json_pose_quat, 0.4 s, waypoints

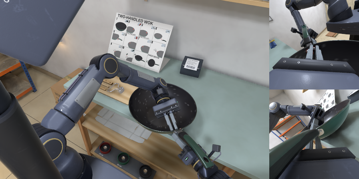R 419 -122 68, 45 89 1, 77 -38 -51, 7. L 439 -99 85, -68 -69 -23, -58 70 -42, 8. Base. Camera -63 -209 746, 63 39 -67, 52 -85 0
{"right": {"position": [0.419, -0.122, 0.068], "rotation": [0.520, -0.675, -0.196, -0.485], "gripper": 0.007}, "left": {"position": [0.439, -0.099, 0.085], "rotation": [0.505, 0.137, -0.772, 0.360], "gripper": 0.008}, "base": [0.000, 0.000, 0.000]}

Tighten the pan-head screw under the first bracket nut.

{"right": {"position": [0.421, -0.118, 0.070], "rotation": [0.438, -0.670, -0.244, -0.548], "gripper": 0.004}, "left": {"position": [0.434, -0.102, 0.085], "rotation": [0.452, 0.008, -0.791, 0.413], "gripper": 0.006}}
